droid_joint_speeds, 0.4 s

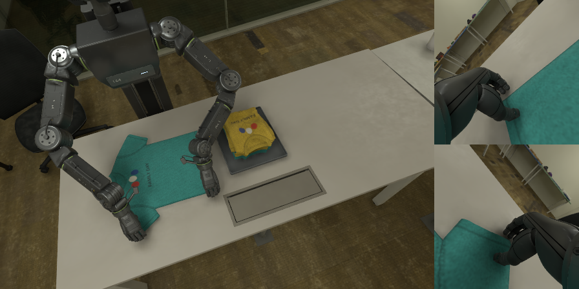R joints 66 26 -90 61 52 -38 38, 658 -147 13, 0 -1 -100, 97 23 -1, 40, tips 13 13 105, 18 66 105, 4 66 105, -10 67 102, -23 68 92. L joints 55 36 -79 85 31 -55 60, 591 156 13, 0 0 -100, -100 4 0, 40, tips 12 -13 105, 17 -66 105, 4 -66 105, -11 -66 102, -23 -68 92. Torso joints 708. Base. Camera 1035 148 997, -54 10 -83, 31 94 -10

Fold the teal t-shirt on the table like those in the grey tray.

[-0.01, 0.05, 0.00, 0.09, -0.06, -0.02, 0.06, 0.68, -0.002, 0.008, -0.001, 0.000, -0.014, 0.000, 0.000, -0.016, 0.000, 0.000, -0.016, 0.000, 0.000, -0.014, 0.000, -0.02, 0.03, 0.00, 0.07, -0.03, -0.03, 0.03, 0.69, -0.001, -0.014, 0.000, 0.001, 0.018, 0.001, 0.000, 0.017, 0.000, 0.000, 0.017, 0.000, 0.001, 0.011, 0.001, 0.000, 0.000, 0.000, 0.000]
